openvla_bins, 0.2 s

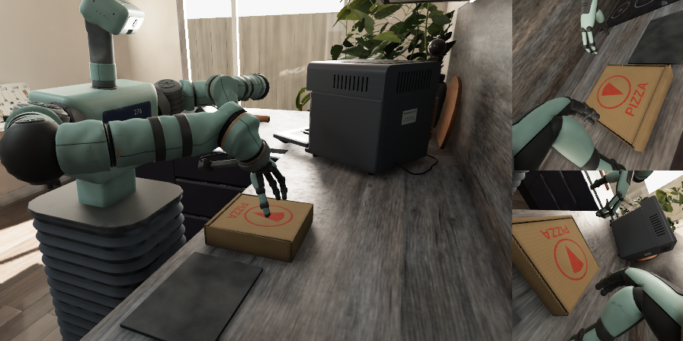R 36 66 716, 28 93 22, 37 -32 87, 70, tips 13 -2 105, 18 81 105, 4 81 105. L -42 -29 966, -6 91 41, -75 -31 58, 70, tips 13 2 105, 18 -81 105, 4 -81 105. Base. Camera 456, -1 -94 -34

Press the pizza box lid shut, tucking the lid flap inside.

119 129 118 128 128 128 222 128 128 128 128 128 128 128 128 128 128 128 128 128 128 128 221 128 128 128 128 128 128 128 128 128 128 128 128
